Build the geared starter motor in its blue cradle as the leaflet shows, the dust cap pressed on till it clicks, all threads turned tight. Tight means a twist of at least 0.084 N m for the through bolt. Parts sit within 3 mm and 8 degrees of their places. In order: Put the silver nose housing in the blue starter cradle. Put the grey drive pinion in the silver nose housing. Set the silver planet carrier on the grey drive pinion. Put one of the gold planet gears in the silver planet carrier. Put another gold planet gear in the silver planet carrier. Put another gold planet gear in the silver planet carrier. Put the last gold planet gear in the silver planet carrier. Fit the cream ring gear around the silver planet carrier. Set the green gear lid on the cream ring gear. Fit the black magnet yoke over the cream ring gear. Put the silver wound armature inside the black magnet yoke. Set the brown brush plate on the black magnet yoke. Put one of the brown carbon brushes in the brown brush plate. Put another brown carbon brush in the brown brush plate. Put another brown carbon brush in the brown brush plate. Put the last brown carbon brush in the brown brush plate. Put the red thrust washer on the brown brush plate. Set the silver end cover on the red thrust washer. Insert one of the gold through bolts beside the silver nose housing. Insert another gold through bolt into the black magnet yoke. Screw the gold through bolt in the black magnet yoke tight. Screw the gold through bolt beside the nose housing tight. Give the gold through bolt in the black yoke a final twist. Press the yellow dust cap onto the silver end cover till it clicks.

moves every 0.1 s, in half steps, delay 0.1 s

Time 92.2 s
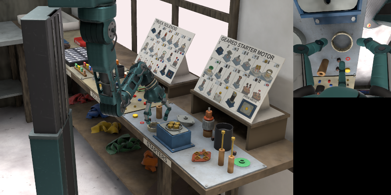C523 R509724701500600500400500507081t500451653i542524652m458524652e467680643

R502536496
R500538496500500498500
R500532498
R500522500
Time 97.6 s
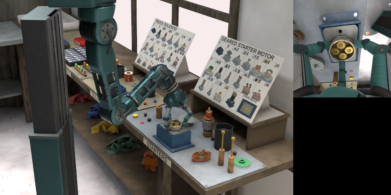C523 R530715672499600501401499512067t500459649i536521650m463522652e468682632

R500470500t500496502
R500482500i502501500
Ri502501500
Rm499500500
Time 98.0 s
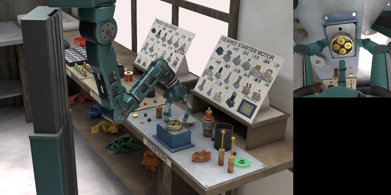C523 R530710672499600501401499512074t500455653i539522652m461523653e470682633

hold
R502498500t500503498i498499498m503498497
R504482500500502500500t500508492i493496491m508495490
R510464496500504500500t500511487i489494485m511494485
R532450491500506500500t500511487i490494487m510494487
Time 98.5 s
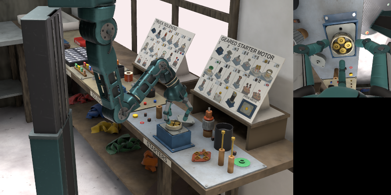C523 R530708672499600501401499513067t500458650i536521649m465520649e471682634

R558444483498508500500t500510492i490494493m509495493
R581460476498510500500i497498498m503498498
R595482472500512500500i497498499m504498499
R599494466500514500500t500503499i498499499
